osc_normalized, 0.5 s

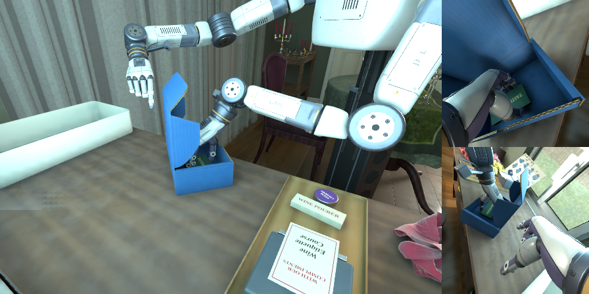R 640 -164 883, -5 14 -99, 1 99 14, 69, tips 15 -11 124, 15 104 124, 6 44 74, -10 40 66, -21 39 59. L 522 8 749, 0 0 -100, -100 -8 0, 51, tips 15 -13 124, 21 -79 125, 4 -79 125, -12 -79 122, -27 -75 110. Camera 632 576 1099, -26 -84 -47, -96 29 2

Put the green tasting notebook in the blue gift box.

[0.000, 0.000, 0.000, 0.000, 0.000, 0.000, -0.44, 0.000, 0.000, 0.000, 0.000, 0.000, 0.000, 0.000, 0.000, 0.000, 0.000, 0.000, 0.000, 0.000, 0.000, 0.000, 0.045, -0.195, -0.006, 0.007, 0.002, -0.111, 0.24, 0.000, 0.058, 0.007, 0.001, -0.033, 0.005, -0.001, -0.015, 0.004, 0.000, 0.000, 0.000, 0.000, 0.000, 0.000]
